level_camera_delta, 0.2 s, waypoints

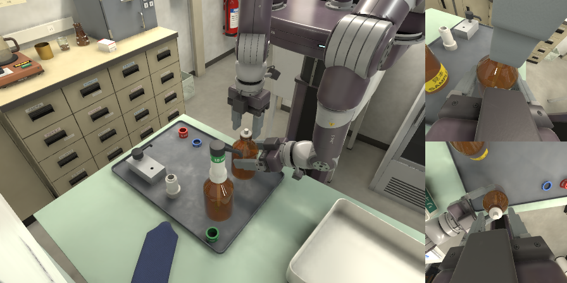R 77 462 564, 0 100 0, -77 0 63, 52. L 78 555 561, -78 42 46, 50 0 86, 77. Base. Camera 633, -2 67 74, 100 3 0

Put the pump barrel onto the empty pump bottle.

R499485500500497500500 L500500500500500500494 B500500500
